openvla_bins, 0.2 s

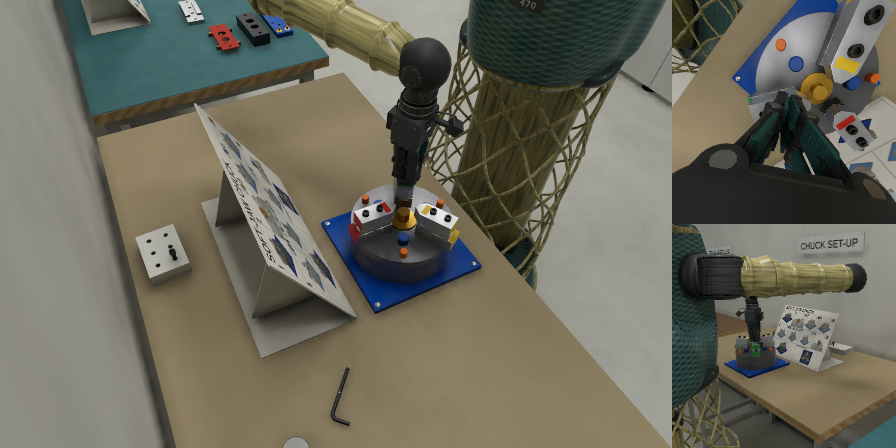R 139 -104 965, -1 66 75, -56 62 -55, 3. Base. Camera 832, 1 -65 -76

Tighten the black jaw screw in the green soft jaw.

128 128 128 127 180 187 0 128 128 128
